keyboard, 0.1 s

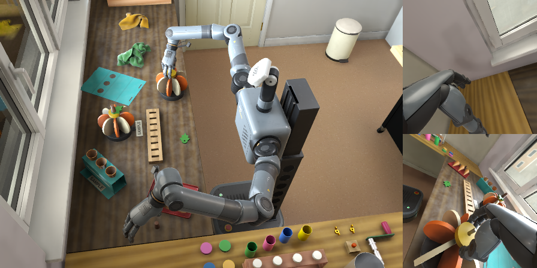R -140 1381 1548, -2 100 1, -36 0 -93, 51, tips 16 13 123, 27 82 124, 6 80 124, -14 43 56. L -167 1116 495, 0 100 0, 83 0 56, 96, tips 17 13 122, 29 -106 123, 6 -107 125, -18 -107 121. Base. Camera 1541, 2 78 62, 100 -3 0

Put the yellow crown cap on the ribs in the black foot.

R> s1 x1 thumb -1 -15 1 index 0 8 0 middle 0 8 1
